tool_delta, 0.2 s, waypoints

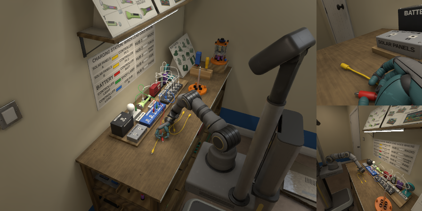R 26 990 977, 8 57 -82, -100 0 -10, 13, tips 14 21 91, 14 57 92, 5 36 62. Base. Camera 1002, 0 60 80, 100 0 0

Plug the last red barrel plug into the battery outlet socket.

R491500512500500500501i499500500m500500500 B500501500
